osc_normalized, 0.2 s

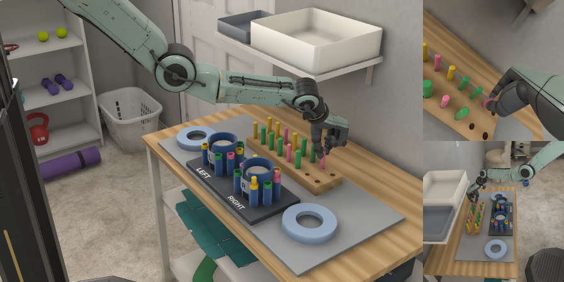R 774 16 105, 0 0 -100, 90 44 0, 0, tips 19 41 149, 22 68 150, 8 52 89, -14 49 79. Base. Camera 259 -1115 857, 13 85 -51, 98 -17 -4

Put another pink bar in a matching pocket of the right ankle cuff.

[-0.003, -0.001, 0.015, 0.000, 0.000, 0.000, 1.00, 0.001, 0.034, -0.013, 0.003, -0.029, -0.011, 0.000, -0.003, -0.009, 0.000, 0.000, -0.009, 0.000, 0.000, 0.000]
